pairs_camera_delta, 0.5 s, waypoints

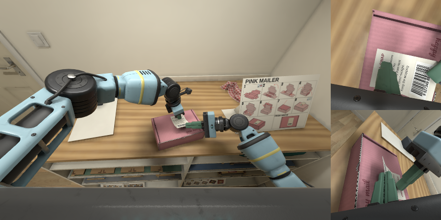R 111 75 570, -93 8 35, -16 -97 -20, 0. L 75 36 634, 28 61 75, 27 70 -67, 0. Base. Head 0 46. Camera 570, 0 -70 -72

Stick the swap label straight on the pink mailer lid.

R: position x=+0 y=-1 z=+0 rotation rx=+0.0 ry=-0.1 rz=+0.0 grip=+20 | L: position x=+0 y=+5 z=+5 rotation rx=-0.2 ry=-0.1 rz=+0.1 grip=+1 | base forward=+0 left=+0 turn_left=+0.0
